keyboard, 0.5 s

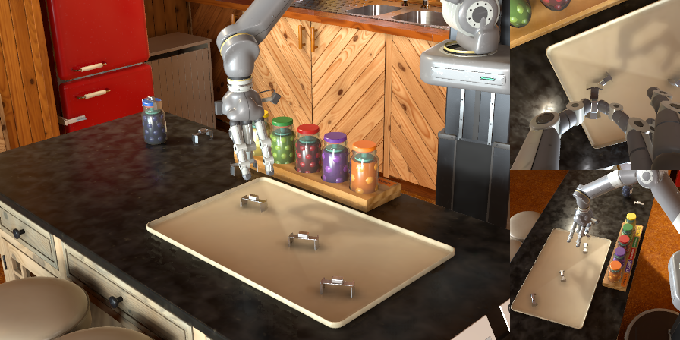R -59 678 1733, 0 100 0, 34 0 -94, 8, tips 0 -18 175, 30 97 175, 0 13 178, -30 106 172. Base. Camera 816, -2 38 92, 100 5 0

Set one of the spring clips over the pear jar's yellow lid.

> d9 r28 w81 e21 x8 index 0 -1 0
